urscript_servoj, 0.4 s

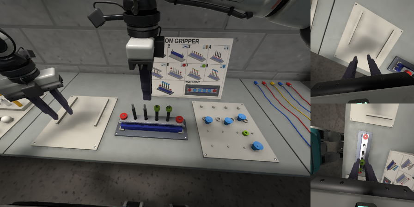R joints 113 4 -88 80 -68 97 -11, 413 45 204, -1 -1 -100, 100 -1 -1, 20. L joints 102 76 -94 112 96 -97 -109, 396 377 98, 0 0 -100, 57 -82 0, 38. Torso joints 335. Base. Head 3 47. Camera 149 5 445, 68 4 -74, 6 -100 0
servoj([1.9638, 0.0650, -1.5409, 1.4043, -1.1866, 1.6948, -0.1956]) # right
rq_move(216) # right
servoj([1.7888, 1.3197, -1.6366, 1.9486, 1.6734, -1.6876, -1.8990]) # left
rq_move(179) # left
set_torso([0.335])
set_base([0.000, 0.000, 0.0000])
set_head([0.0587, 0.8264])

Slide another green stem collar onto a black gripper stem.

servoj([1.9249, 0.0295, -1.5658, 1.3998, -1.2237, 1.6447, -0.1791]) # right
rq_move(255) # right
servoj([1.7887, 1.3210, -1.6363, 1.9483, 1.6745, -1.6867, -1.9004]) # left
